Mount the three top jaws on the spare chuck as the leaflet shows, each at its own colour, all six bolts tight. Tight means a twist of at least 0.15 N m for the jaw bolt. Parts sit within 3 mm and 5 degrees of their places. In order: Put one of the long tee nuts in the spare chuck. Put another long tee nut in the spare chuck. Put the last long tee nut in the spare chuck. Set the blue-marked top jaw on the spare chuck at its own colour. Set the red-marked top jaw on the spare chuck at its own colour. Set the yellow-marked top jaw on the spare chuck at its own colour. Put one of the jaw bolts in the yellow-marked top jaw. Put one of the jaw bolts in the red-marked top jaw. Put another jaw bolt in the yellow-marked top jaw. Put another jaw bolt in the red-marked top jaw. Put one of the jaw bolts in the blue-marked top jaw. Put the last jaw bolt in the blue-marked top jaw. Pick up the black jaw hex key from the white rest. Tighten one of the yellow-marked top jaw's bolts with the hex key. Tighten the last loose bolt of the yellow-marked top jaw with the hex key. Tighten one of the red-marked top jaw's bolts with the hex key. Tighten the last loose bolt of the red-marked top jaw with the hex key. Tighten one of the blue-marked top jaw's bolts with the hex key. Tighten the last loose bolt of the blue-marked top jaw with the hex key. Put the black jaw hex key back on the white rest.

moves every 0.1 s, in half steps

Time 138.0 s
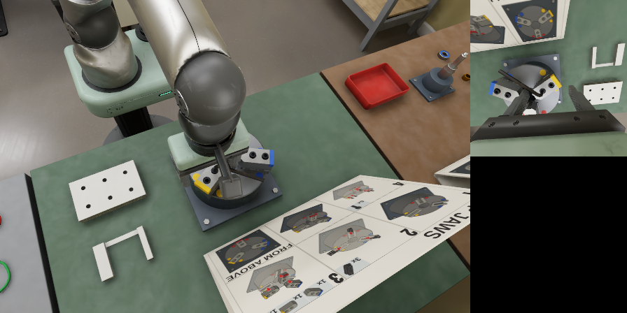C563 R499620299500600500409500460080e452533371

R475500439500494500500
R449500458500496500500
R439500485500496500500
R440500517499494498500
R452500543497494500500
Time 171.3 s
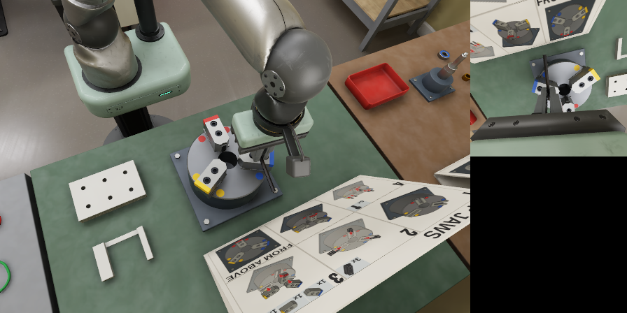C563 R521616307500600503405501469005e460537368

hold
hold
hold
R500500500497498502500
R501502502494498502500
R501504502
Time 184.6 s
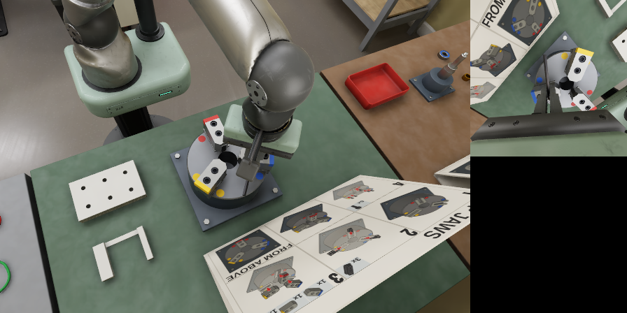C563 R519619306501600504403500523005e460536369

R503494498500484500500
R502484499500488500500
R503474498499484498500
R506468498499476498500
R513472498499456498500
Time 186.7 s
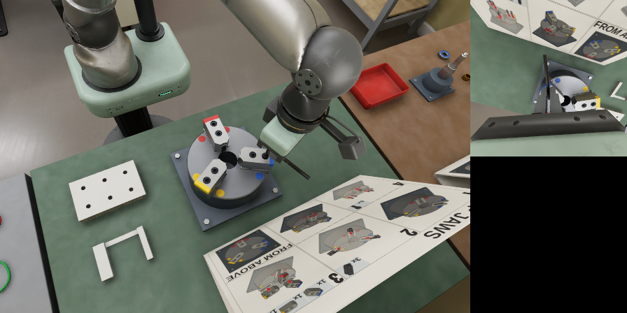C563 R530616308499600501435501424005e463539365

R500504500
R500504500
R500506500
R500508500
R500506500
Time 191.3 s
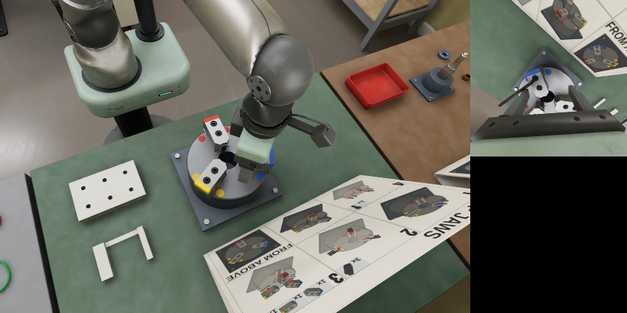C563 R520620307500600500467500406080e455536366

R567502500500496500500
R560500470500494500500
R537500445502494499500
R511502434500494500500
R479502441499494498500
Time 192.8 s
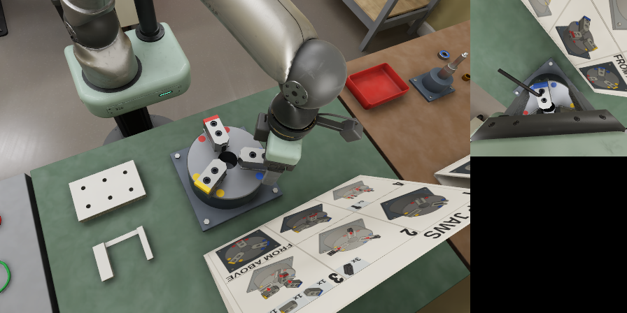C563 R529620306500600500483500401080e460539362

R538502447500494500500
R505502436500494500500
R477502440499494498500
R450500460499496498500
R439500485500496500500
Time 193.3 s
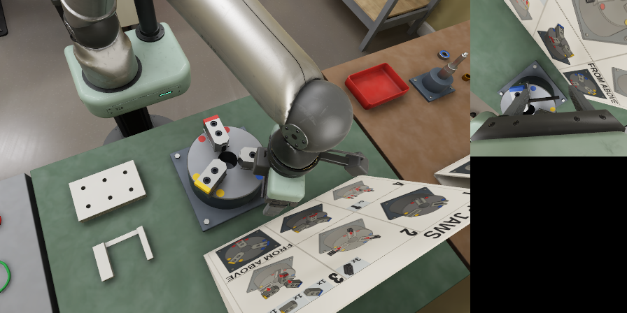C563 R525620292500600500488500401080e463544354

R442498519500494500500
R456500545500494500500
R484500562500494500500
R512500563500494500500
R541500549500494500500
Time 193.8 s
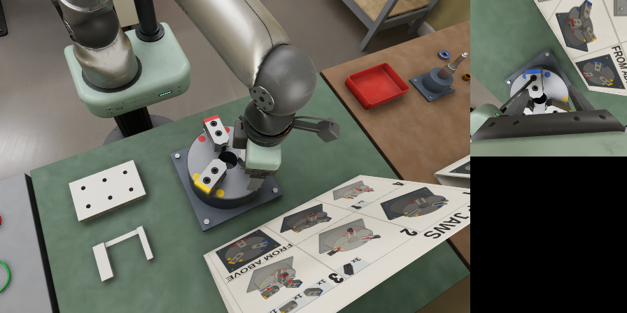C563 R520620305500600500494500400080e455537363

R560500527500494500500
R566502495501494502500
R560500470500496500500
R538502464500496500500
R514500479
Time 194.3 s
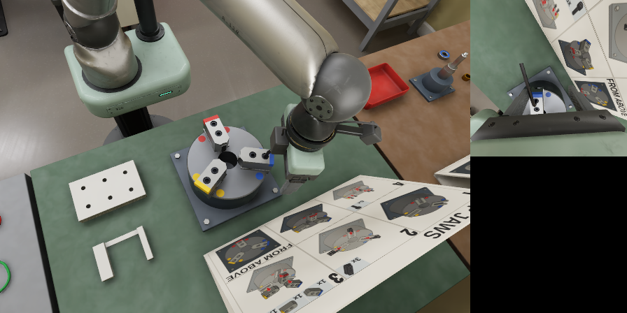C563 R534620302500600500499500400080e464543357

R492498523500500503500
R479498563500500507500
R485498554
R496500518
hold
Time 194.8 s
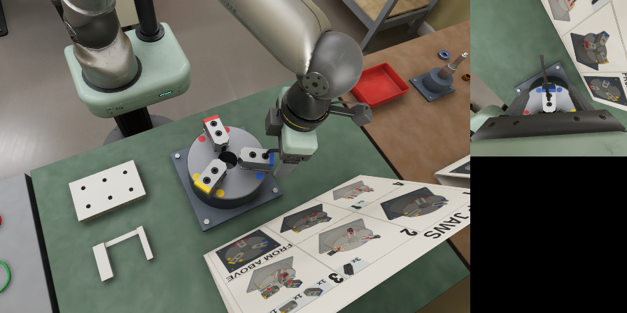C563 R532620311496600500499500400080e462540362

R500500500500500500460
R500500500500500500460
R500500500501500502460
R500500500500500500478
hold
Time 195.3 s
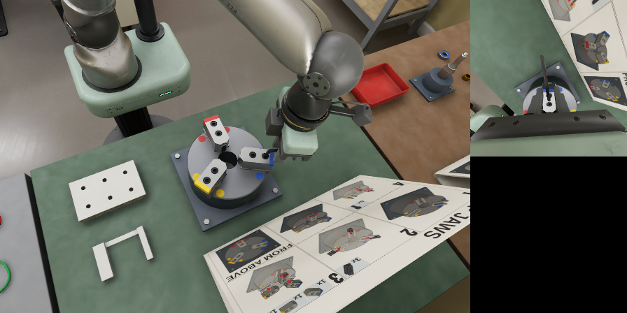C563 R532620311496600500499500400022e462540362

hold
hold
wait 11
R498498501500494500500
R500496503500488500478
hold
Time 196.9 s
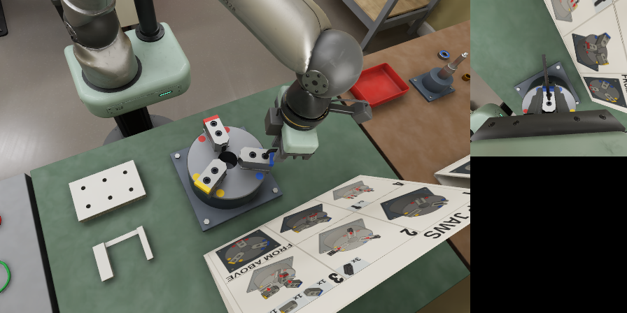C563 R531620311496600500503500400016e462540362

R501498502
hold
R500498500500502500500
R499500496500522500500e509502506
R498500491501546502500
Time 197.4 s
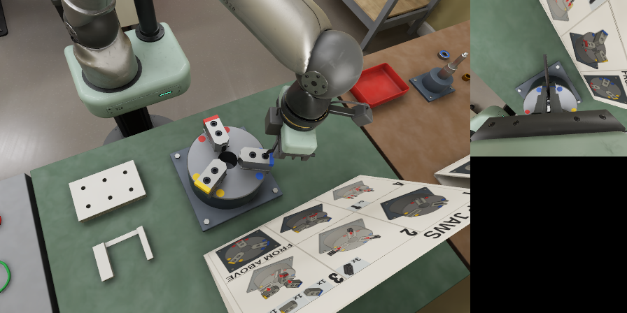C563 R531620310497600501492501400005e462540363

R498500487500570503500
R495500486498586501500
R492500486498592501500
R490500487500590500500
R490500490500582500500
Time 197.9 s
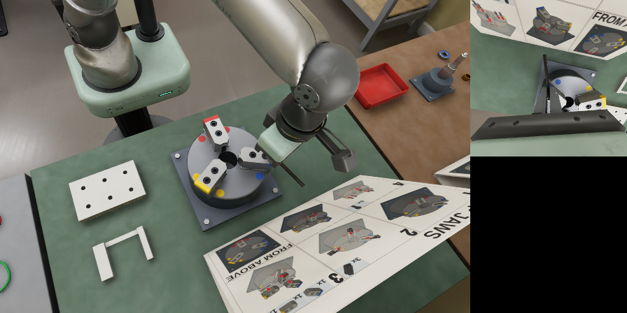C563 R530620307498600504422501437005e465541363

R490500493498574501500
R491500494500560503500
R492500496501546502500
R495500496501528502500
hold
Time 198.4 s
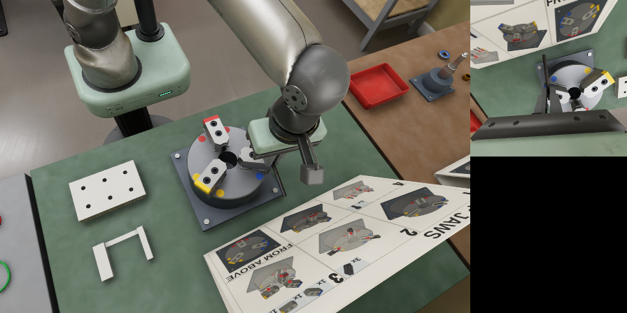C563 R528620306499600503404500473005e465540365

hold
R499500498500504500515
hold
R500502500
hold
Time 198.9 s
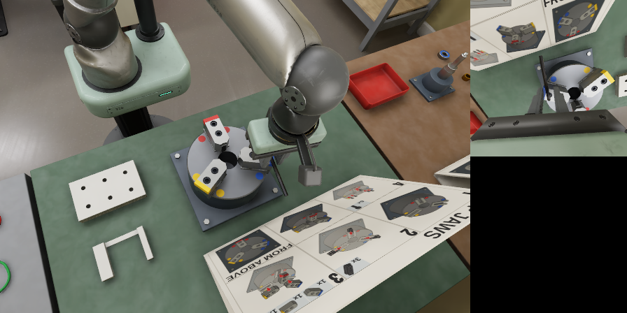C563 R528620306499600503403500475020e465540365

R500500500502500499500
R500498500505500486500
R502498499511498472500
R502500499517498455500
R503500498521500442500
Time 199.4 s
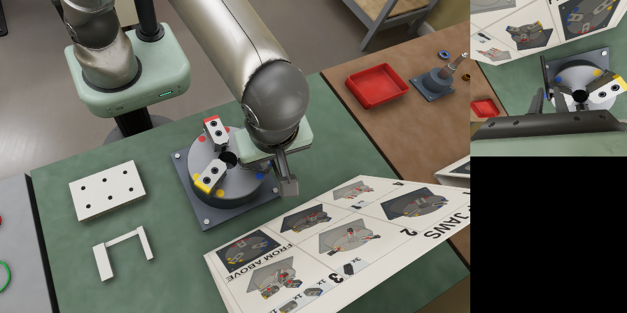C563 R528620306525596514407528476020e458538364

R502496499524500435500
R503496498524500432500
R503498498523500433500
R503498498522500436500
R503498498518500447500
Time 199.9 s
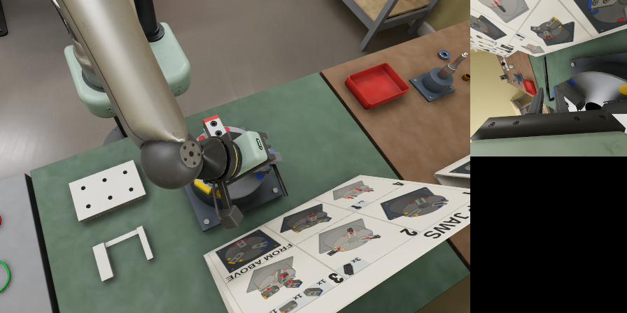C563 R529619305574560531440579488020e446538355

R500498497511502464500
R500498500507500482500
hold
hold
hold
R500500500499502498500
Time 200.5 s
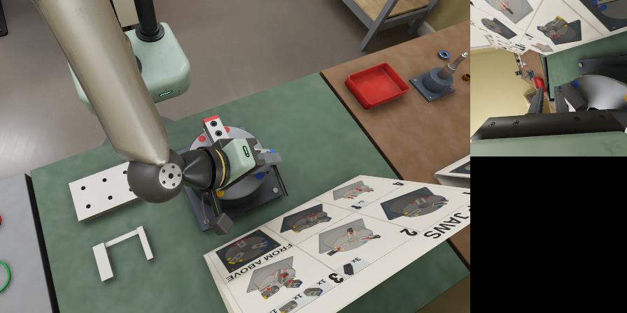C563 R529619305580550533450586491020e444539351

R501500502499502498480
hold
hold
hold
hold
hold
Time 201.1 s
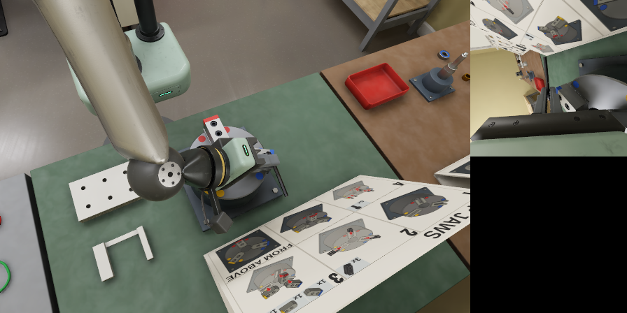C563 R529619305581549532451587491006e444539351

R500484500
R497468500498500501500
R485454494488496501500
R469464485475492504500
R444474472458486507500
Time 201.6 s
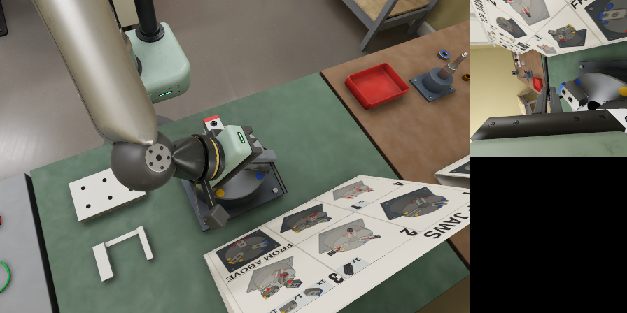C563 R524611303578555528450583477006e442536356

R418484464444478509500
R402496456437472512500
R394506452432470516500
R390514450432466519500
R391522451434464522500
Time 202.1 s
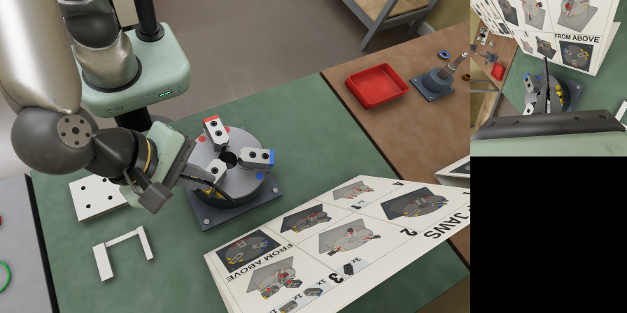C563 R496611290564576507457543421006e435532365

R395530449436462525500
R396534450439460528500
R397542452441460531500
R401550454442458536500
R408562456446456538500
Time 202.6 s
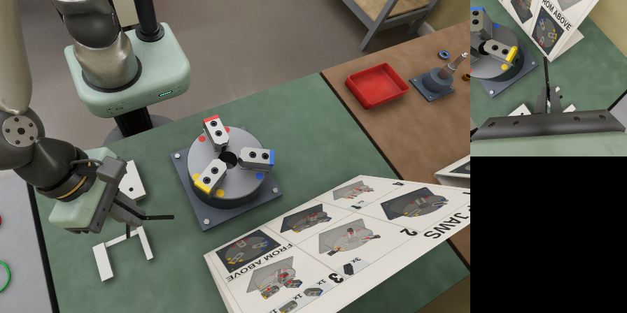C563 R468623277543588480491483402006e431531368

R416574460448458541500
R433584470453460540500
R452586479459462538500
R470576487469470533500
R486558495480480523500
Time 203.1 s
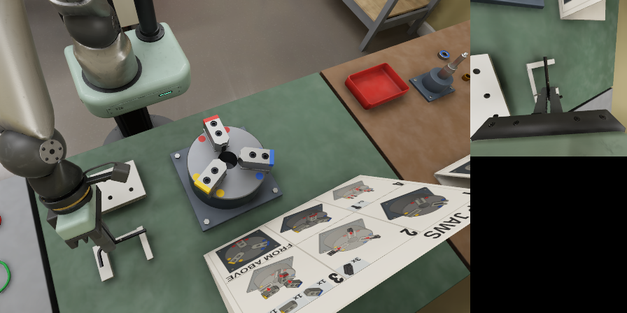C563 R454644270523588458534452419006e429532363

R496544498490490513500
R497532500496498505500
R500516500
hold
R501502502
hold
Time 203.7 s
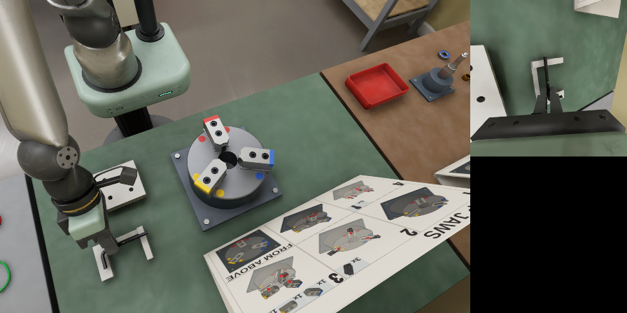C563 R453649270521587456538451421006e429534358

hold
hold
R500506500
R500510500502500499500
R499510498
R500506500
